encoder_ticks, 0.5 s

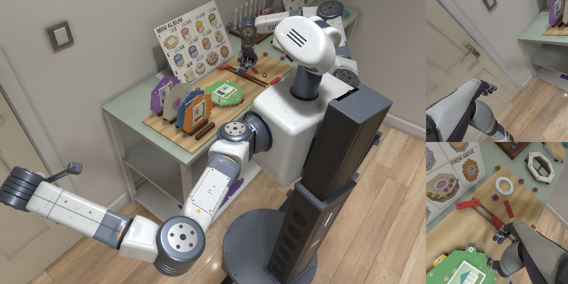R joints 112 41 -120 92 98 -77 118, 576 -226 85, -13 47 -87, 29 -83 -48, 41, tips 15 19 124, 24 75 125, 7 76 125, -10 40 66, -21 39 60. L joints 84 124 -68 86 114 -77 -37, 229 703 223, 0 0 -100, -100 0 0, 96, tips 15 12 123, 21 -106 124, 4 -106 125, -13 -107 122, -28 -104 102. Torso joints 576. Base. Camera -374 631 925, 55 -41 -72, -58 -81 1
3317,2520,684,3093,3163,1170,3386,41,15,19,124,24,75,125,7,76,125,-10,40,66,-21,39,60,3006,3464,1274,3026,3348,1167,1632,96,15,12,123,21,-106,124,4,-106,125,-13,-107,122,-28,-104,102,576,0,0,2048

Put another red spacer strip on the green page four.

3346,2589,647,3199,2962,1297,3195,70,15,4,124,24,89,125,7,89,125,-10,40,65,-21,39,60,3005,3463,1277,3024,3348,1165,1632,96,15,12,123,21,-106,124,4,-106,125,-13,-107,122,-28,-104,102,575,0,0,2048
